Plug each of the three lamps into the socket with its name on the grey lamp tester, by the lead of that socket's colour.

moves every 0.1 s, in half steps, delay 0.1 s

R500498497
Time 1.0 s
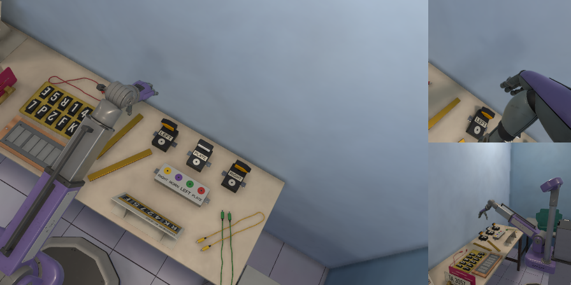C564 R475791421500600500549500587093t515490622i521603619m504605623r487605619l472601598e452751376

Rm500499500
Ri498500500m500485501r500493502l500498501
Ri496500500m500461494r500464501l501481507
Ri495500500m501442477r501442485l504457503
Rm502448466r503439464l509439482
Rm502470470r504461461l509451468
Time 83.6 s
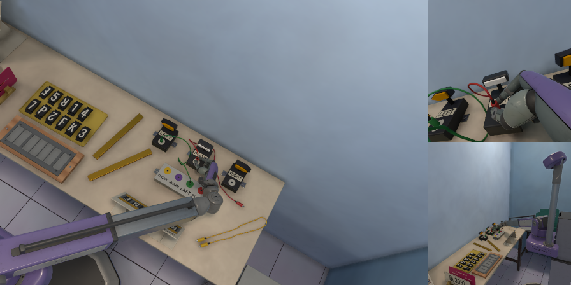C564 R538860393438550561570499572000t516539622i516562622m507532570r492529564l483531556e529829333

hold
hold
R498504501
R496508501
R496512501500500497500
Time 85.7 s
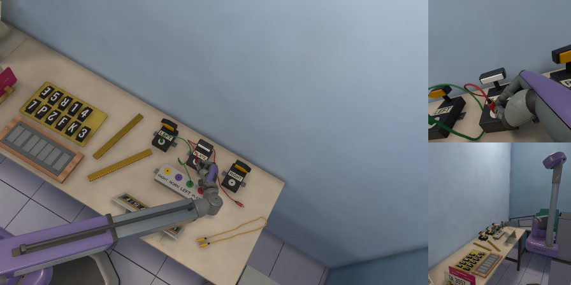C564 R539862392439550561570497571000t511544620i517555621m507533570r492529564l483531556e529832332

Ri500499500m500500505r499500502l501500505
Rt504505499i501497499m500500505r499500503
R497498502t501503500i500498500m500500502r500500501l500500501
R497498500t499500500i500499500m500500498r500500497l500500498
R497498500i499500500r500500497
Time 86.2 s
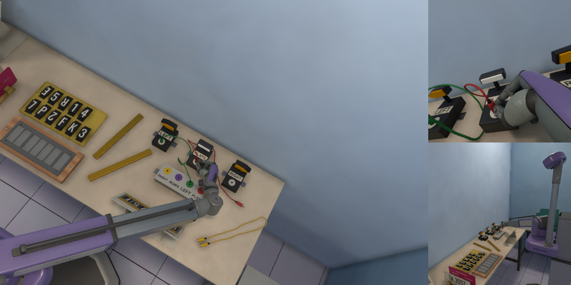C564 R539862392439550561570497571000t513544620i517557621m507533572r492529567l483531559e529831332

R497498500t500499499i500501500
R497496502t500498499
R492494506498500501500t500498500i500502500r500500499
R490492510497500502500t500494501i499505501m500500501
R490492513498500504500t502485502i499511501m500501508r500500503l500500506
R491492512498500504500t505480502i499513501m500501507l500500505
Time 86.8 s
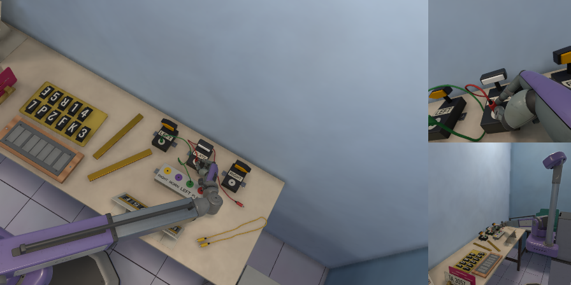C564 R538861393439550561570498571000t510542619i516560622m507533570r492529565l483531557e529831332

R493494508498500501500t506482502i499508501m500500509r499501509l500501509
Rt503493501i500502500m500501507l500501506
R499498498t500501500i500498500m500501506r499502506l500501504
Rt499504500r500501503l500501502
Rm499501503r500501503l500501502
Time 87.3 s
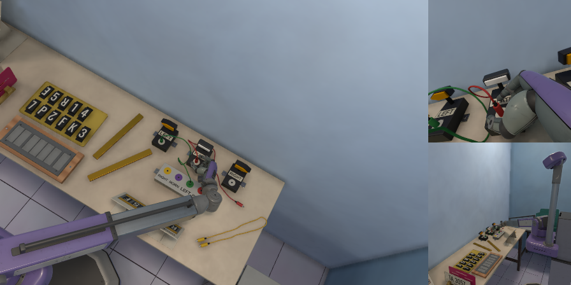C564 R537861394438550560570500571013t516524622i515570623m507534583r491531575l482531566e528830334

Rm499501503l500501502
Rt500503500i500497500m500502503l500501504
R500498500t500504500i500495499
Rt500504500m500501501
Rt500503499
Rt501514495i502486497m500499497r500499497l501499498
Rt500502500i500504501m500500499r500500499l500500501
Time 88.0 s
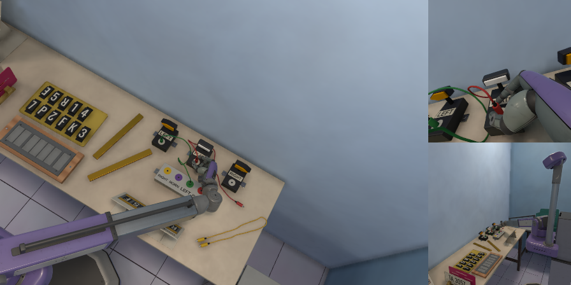C564 R537861395438550560570500571004t515531621i516564622m506536587r491531578l482533570e528830334

Ri499504501m500500501
Rt501508498i501496499m500499500r500500499l501500500
Rt503523491i504477493m500498496r500499496l501499496
Rt503523490l502499496
Rt502517493i502485495m500498496r500499496l502499496
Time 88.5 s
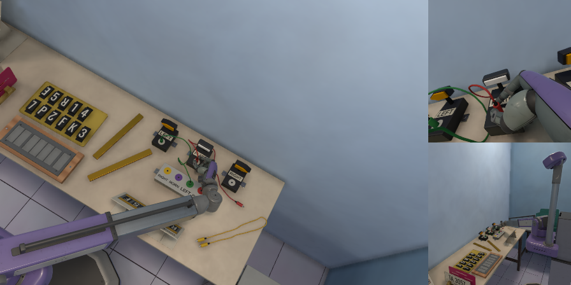C564 R537861394438550560570500571000t516537620i517560622m506535584r491531576l482532568e528830334

Rt501513495i500489497m500498496r500499496l502500496
Rt501512496i500491498m500499496r500499496l501500496
Rt501510496i500492498m500499496r500499496l501499496
Rt501509497i501492498m500499496r500499496l501499496
Ri501493498m501499496r500499496
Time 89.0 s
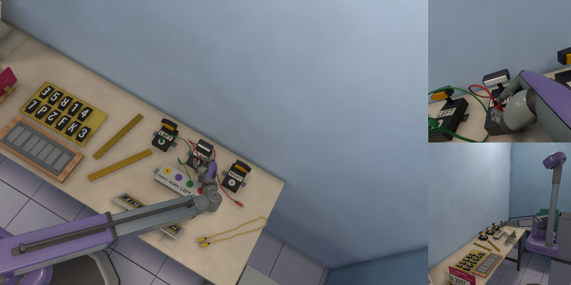C564 R537861394438550560570500571000t515536621i516560622m507532576r492529569l484530559e528830334

Rt501508497i501494498m501499496r500499496l500500498
Rt502514495i502489497m500500496r500500496
Rt502516493i502487496r500500496l500501499
Rt503520492i503482494m500500497l500501499
Rm500500497r500500497
hold
Rr500501498
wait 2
R498502497502500499500
R496504495
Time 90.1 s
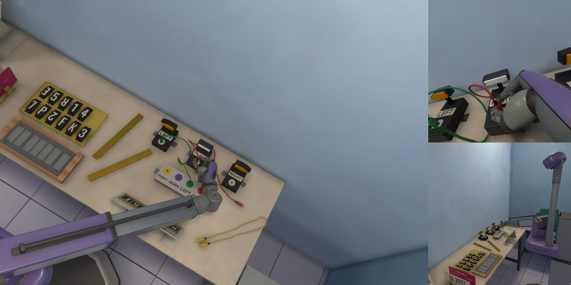C564 R537861394438550560570500571000t516537621i516560622m507532570r492529564l483531557e528830334

R496508495503500498500
R496512495
R498516497
R498518497
R499516498t499517493
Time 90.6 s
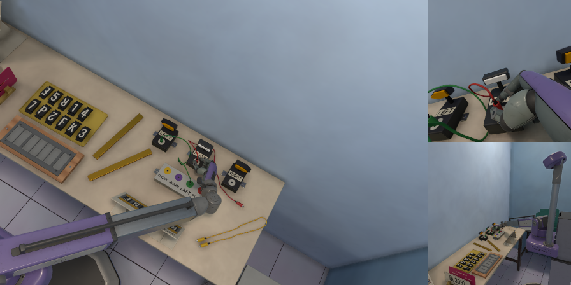C564 R537862394439550562570498571000t518538621i517561622m507532570r492529564l483531557e528831333

R497514500
hold
hold
hold
R499504498t496516494
R499498498
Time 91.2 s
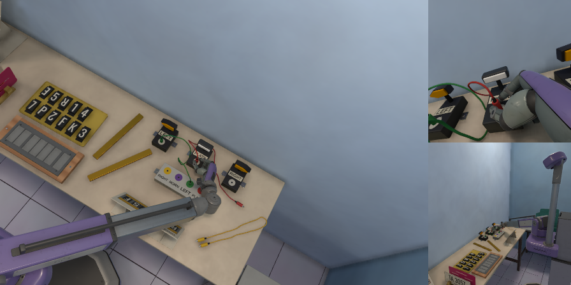C564 R537863394439550562570498571000t519539621i517561622m507532570r492529564l483531557e528832333

R499494498
R499494498
R499494498
Rt498517493i503480494
hold
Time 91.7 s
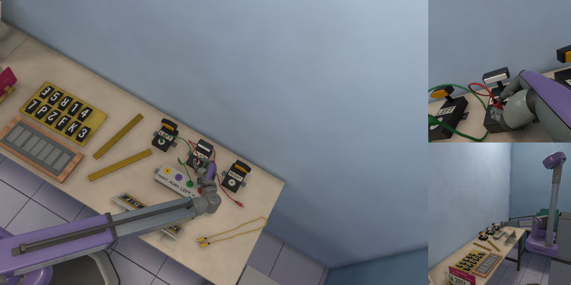C564 R537862394439550561570498572000t516539621i516561622m507532570r492529564l483531557e528831333

hold
hold
R499500498t499511495i502489497r500500499
R499502498t500502499i500498499r500500499
Rt500499500i500501500r499500500
Rr499500500
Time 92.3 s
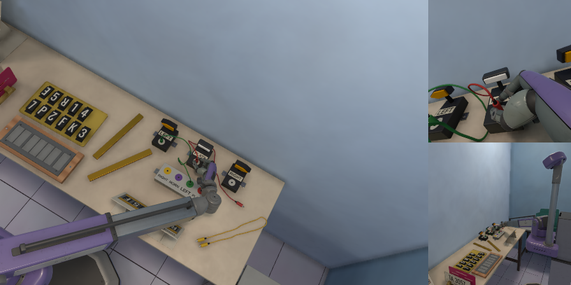C564 R537862394439550561570498571000t516537622i516561622m507532570r492529564l483531557e528831333

R500498497i500501500r500500499
R504492495t500499500i500501500r500500499
R512476486t499496500i499504501
R519456478t499491500i499508501m500500503r500500504l500501504
R530432470t499490500m500502510r500499506l500500508
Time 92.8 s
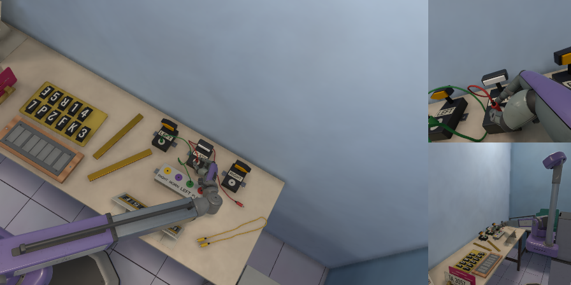C564 R538860392439550561570498571000t516534622i516564623m507532570r492529565l483531557e528830332

R536414465t499493500i499504500m500501508r499501509l500499508
R537410462t500497500i500501500m499503511l500500506
R534414465r499502505
R527432472m500503507r500501503l500501502
R517454482m500501503r500501503l500501502
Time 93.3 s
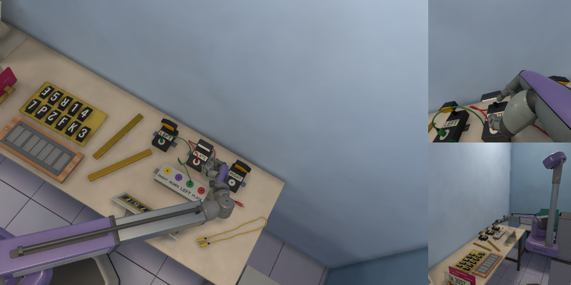C564 R546840384439550561570498571012t515525622i515570623m506535583r491530575l482531566e535814325

R508476491m500501502l500501505
R502490496l500501504
Rl500501502
Rm500500501l500501501
hold
R500492500499500498500t500504500i500496500
R499482498496500495500t500506498i500494499
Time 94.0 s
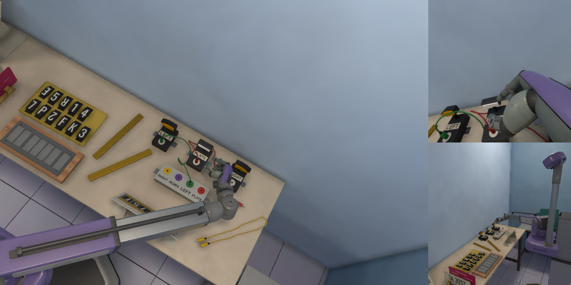C564 R548836382439550561570498571013t515525622i515570623m506536587r491531578l482533570e538808323

R500466497493500490500t502518494i503481496m500499497r500499497l501499498
R502446496488502487500t500501500i500499500m500501500r500501500l500500501
R504422495482502483500t500506499i501494499m500500499r500500499l501500500
R505400494478504477500t498492503i498510502m500501501r500501501l500500502
R510392490474504475500t500499501i500501500m500500501
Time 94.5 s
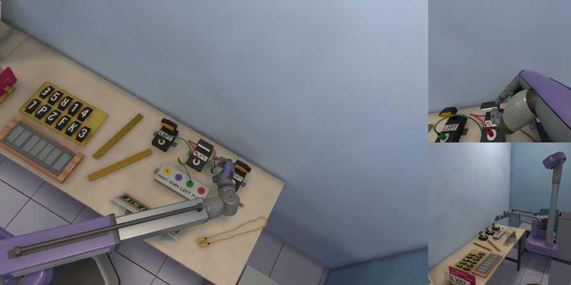C564 R549824381445562556570498571000t516535620i516560622m506536586r491531578l482532570e535790324

R514392485471504472500t499495502i499506501l500500501
R525404476470504470500t500497501i500502500
R539422465470504470500
R555444453470504470500
R568464444470504473500
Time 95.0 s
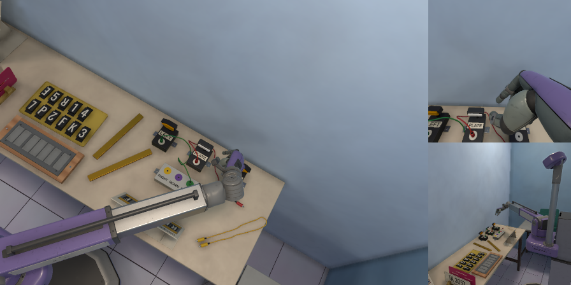C564 R555804376462583541572498569006t515530622i516565622m506536587r491532578l482532570e532766326

R575484436470504473500
R576500435468504471500
R568518441467502470500
R557538452467502470500
R541564464468504471500
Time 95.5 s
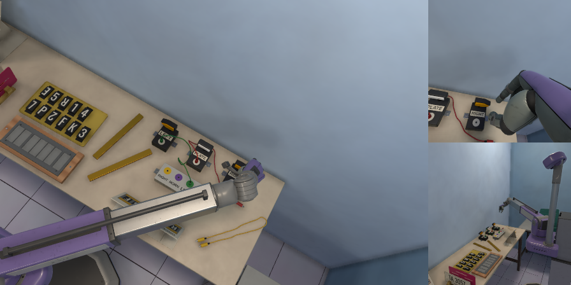C564 R575803360487598515574499567006t515530622i516565622m506536587r491532578l482532570e540757323

R526586478468504471500
R512602489468504471500
R505616496466504471500
R500622500466504471500
R498626501467504472500
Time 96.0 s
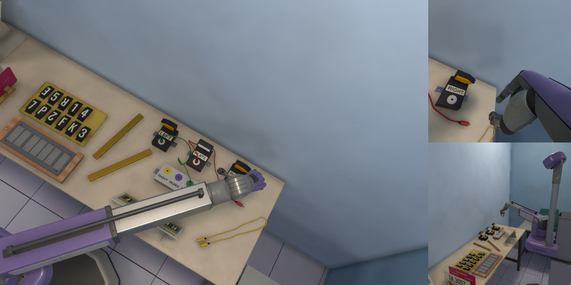C564 R581822354508599491576500565006t515530622i516565622m506536587r491532578l482532570e535772329

R497624502468502474500
R497620500468502474500
R497608500472502476500
R497590500477502480500
R498568501484502485500
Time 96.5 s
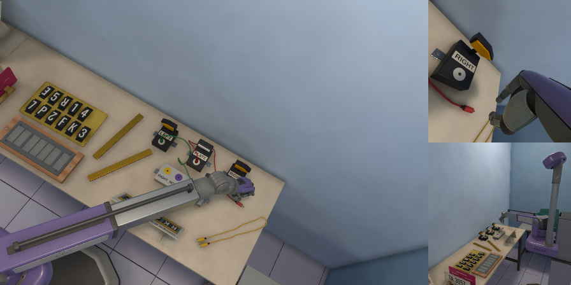C564 R583851353528589465578500563006t515530622i516565622m506536587r491532578l482532570e527800340

R498546501487502490500
R497526500492502493500
R497512500
hold
hold
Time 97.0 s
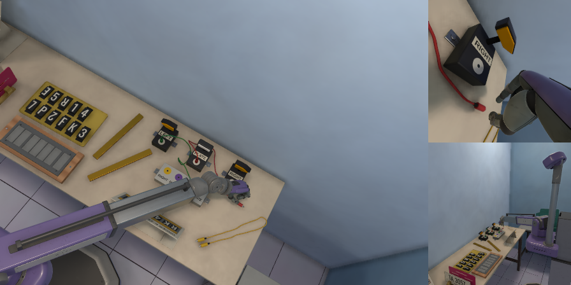C564 R583862353535583456579500562006t515530622i516565622m506536587r491532578l482532570e524812344

hold
R497516500
R497534500
R499546498
R500542497
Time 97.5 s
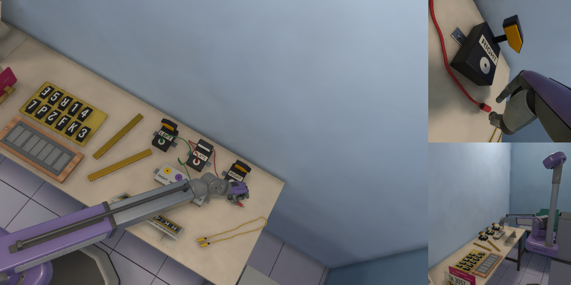C564 R583867353535583456579500562006t515530622i516565622m506536587r491532578l482532570e524817345

R499534496
R500520497
R499510498
hold
hold
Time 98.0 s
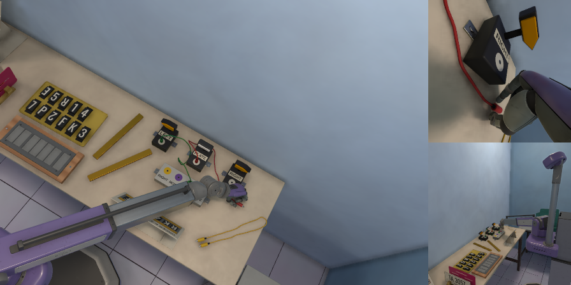C564 R583872353535583456579500562006t514530622i516565622m506536587r491532578l482532570e524821344

hold
Rt501504500i499502500
Rt501506500i499501500
hold
Rt502505500
Rt502505500
hold
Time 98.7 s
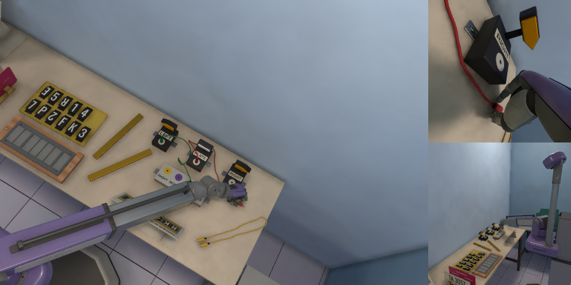C564 R583873353535583456579500562002t513535622i515566622m506536587r491532578l482532570e524821344

Rt502505500i500504501
Rt502505500
Rt502505499
Rt502506499
Rt502504498i500495499r500499499
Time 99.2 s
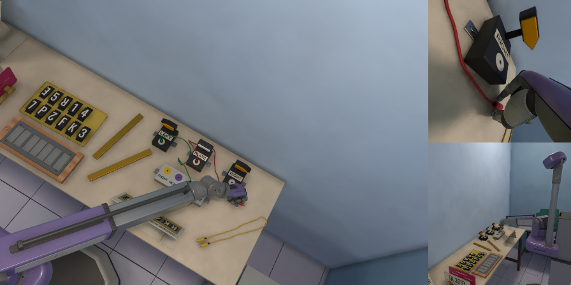C564 R583872353535583456579500562000t513538623i515570623m506537587r491532578l482532570e524821344

Rt502506498i500492499m500498497r500499497l501500498
Rm500498496r500499496l501499497
Rt503512495i502489498m500498496r500499496l502499496
Rt504519492i503483496m500498496r500499496l502499496
Rt504520491i503482496m500498496r500499496l502500496
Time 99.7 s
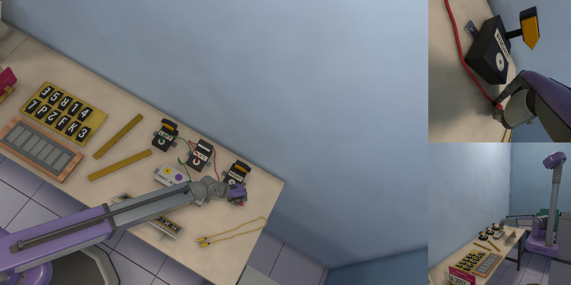C564 R583873353535583456579500562000t514540622i516565623m506536585r492531575l482531567e524821344

Rm500498496r500499496l502500496
Rm500498496r500499496l501500496
Rt504520491m500498496r500499496l501499496
Rm500499496r500499496l500500497
Rm501499496r500499496l500500497
Rm501499496r500499496
R499494498m500499496r500500496l500501498
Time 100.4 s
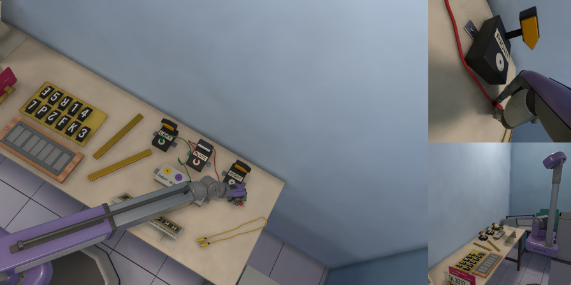C564 R583873353535583456579500562000t514540622i516563622m507535580r492528567l483530558e524821344

R499484498
R499462498501500502500t503517493i501487497m500499496r500500497
R500438497505500504500t502511496i500493499m500499496r500500497
R502414499513502510500t502510496i500495499m501499496
R500404497518502514500m500499496
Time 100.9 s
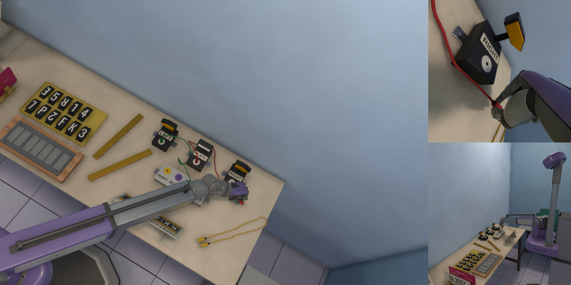C564 R583865353533584458579500562000t515540622i516564622m507534574r492528564l483531556e524815344

R500416497518500514500t501510496m500499496
R502440496514500512500t500509497
R500468497508500507500
hold
hold
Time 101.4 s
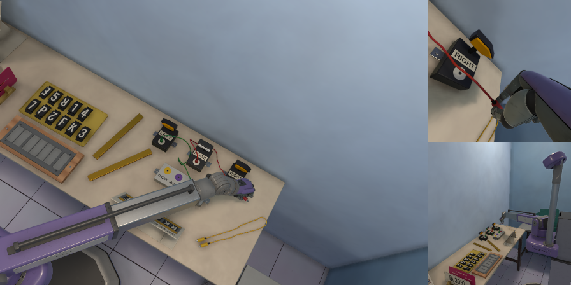C564 R583850353525591468579500561000t515540622i515565623m507533570r492528564l483531556e528798339

hold
R499494498504500502500
R496488498506500505500
R492478499510500510500
R488472497512502513500
R484462495517502520500
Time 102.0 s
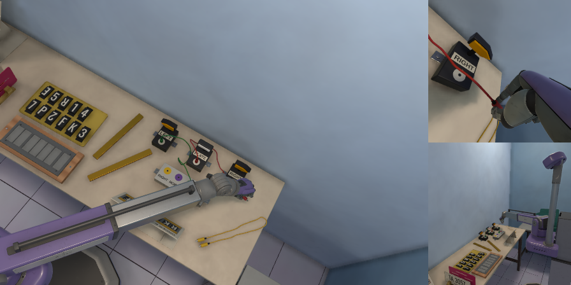C564 R582848353522593471579501561000t515540622i515565623m507533570r492528564l483531556e529796338

R481454494521502524500
R476448495526502528500t499510496i501492498r500501499
R471452494527502530500t500512495i502490498
R465458494528504531500t500513494i502487497
R459466496530504533500t501514494i502484497
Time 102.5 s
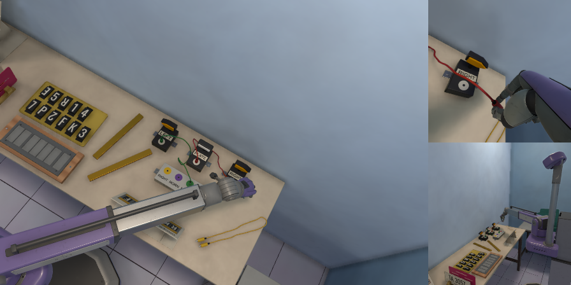C564 R576837353500600491579506560000t514541621i516565623m507533570r492529564l483531556e533783328

R455476494530504533500t501515493i502482495
R450486493530504533500t501517493i503480495
R448502494528506531500t501517492
R448512494530506533500
R454524495530508533500
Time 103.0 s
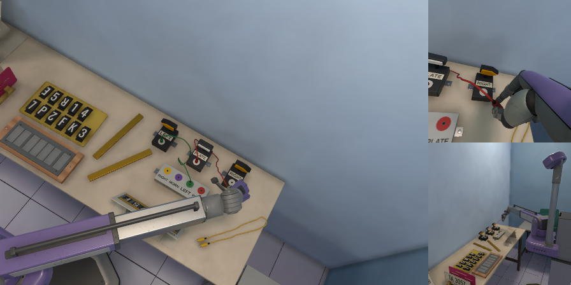C564 R563834353474595516580512559000t514541621i515564623m507533570r492529564l483531556e532783317

R460532493530508533500
R465546494528508531500t501515493i502484496
R471552494528508531500t501509496i502491498
R475554494527508530500t500507498i501493499
R479550496525508526500
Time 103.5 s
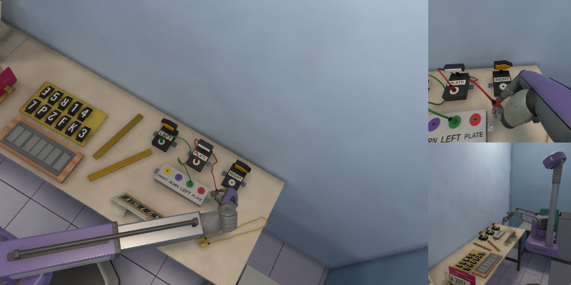C564 R555842352454581538580518558000t514541621i515565623m507533570r492529564l483531556e533795309

R484544495521506522500
R486536498515506516500
R489526498511504512500
R492514499508502507500
R496506498504502505500
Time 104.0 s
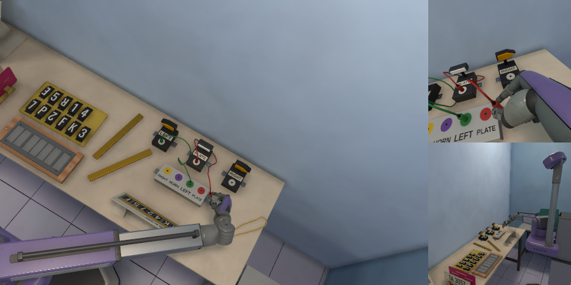C564 R550852352444565552579522557000t513540622i516564623m507533570r492529564l483531556e533810303

hold
R499498498500500500500
hold
hold
R490502510502500503500
R480508520506502505500
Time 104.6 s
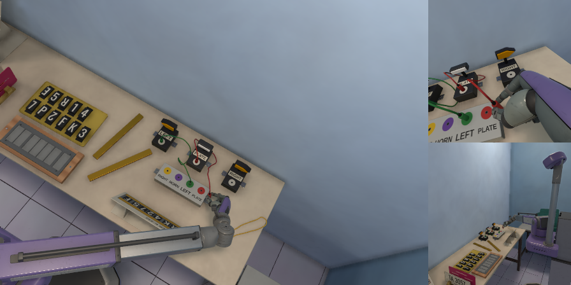C564 R550853352443562554579523557000t513540622i516564623m507533570r492529564l483531556e533812303

R467514532510504507500
R462518539513504508500
R467520532510502507500t501509496
R480518520506502505500
R492516506
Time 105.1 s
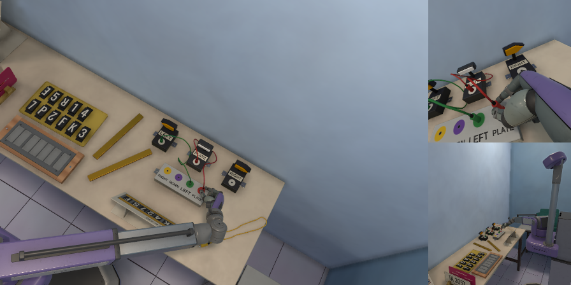C564 R543856360441555559579522557000t513540622i516564623m507533570r492529564l483531556e528818306

R497512502
R498508501
R500506500
R500504497
R500504497
